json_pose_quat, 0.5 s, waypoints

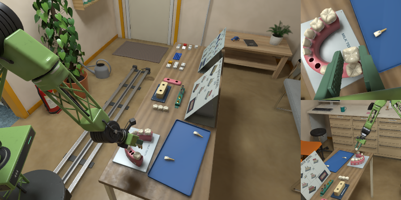R 808 -55 140, 55 28 -79, 72 -64 27, 29. Base. Camera 779 -595 913, 11 73 -68, 99 -15 0
{"arm": {"position": [0.808, -0.055, 0.140], "rotation": [0.002, -0.844, -0.425, -0.327], "gripper": 0.029}, "base": [0.000, 0.000, 0.000]}

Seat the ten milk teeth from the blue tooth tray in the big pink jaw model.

{"arm": {"position": [0.766, -0.060, 0.110], "rotation": [0.102, -0.890, -0.295, -0.331], "gripper": 0.000}}
